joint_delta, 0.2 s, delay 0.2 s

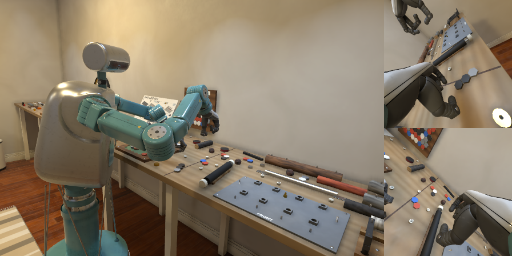R joints 84 50 -46 107 71 -83 19, 582 -222 189, 4 2 -100, 88 48 4, 23, tips 17 21 106, 16 73 107, 6 44 74. L joints 85 13 -79 115 40 -85 62, 462 -71 66, 2 -2 -100, -82 57 -3, 23, tips 17 -20 107, 16 -73 108, 6 -44 74. Torso joints 180. Base. Camera 199 -1125 446, 30 93 -22, 95 -30 5

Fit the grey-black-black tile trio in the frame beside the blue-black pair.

R502500501500501499501501t500500500i500500500m500500500 L532313425332439363777501t501500500i500501500m500500500 T499 B500500500
